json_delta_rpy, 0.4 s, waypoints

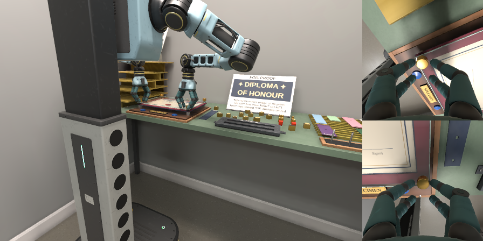R 332 -142 870, -8 0 -100, -2 -100 0, 28, tips 19 -22 131, 19 22 131, -19 22 131, -19 -22 131. L 344 163 871, -3 -8 -100, 91 -41 0, 27, tips 19 22 131, 19 -22 131, -19 -21 131, -19 21 131. Base. Camera -515 -559 1074, 85 45 -29, 47 -88 2

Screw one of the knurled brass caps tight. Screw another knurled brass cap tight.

{"right": {"position": {"x": 8.4, "y": -15.6, "z": 0.0}, "rotation": {"roll": 0.0, "pitch": 0.0, "yaw": 56.6}, "thumb": {"thumb_x": 0.0, "thumb_y": -0.3, "thumb_z": -0.2}, "index": {"index_x": 0.0, "index_y": -0.1, "index_z": -0.1}, "middle": {"middle_x": 0.0, "middle_y": 0.1, "middle_z": -0.1}, "ring": {"ring_x": 0.0, "ring_y": -0.3, "ring_z": 0.1}}, "left": {"position": {"x": 17.8, "y": 1.8, "z": -0.6}, "rotation": {"roll": 0.1, "pitch": 0.1, "yaw": 61.9}, "thumb": {"thumb_x": 0.0, "thumb_y": 0.1, "thumb_z": 0.0}, "index": {"index_x": 0.0, "index_y": 0.3, "index_z": -0.1}, "middle": {"middle_x": 0.0, "middle_y": 0.0, "middle_z": -0.2}, "ring": {"ring_x": 0.0, "ring_y": -0.5, "ring_z": -0.2}}}
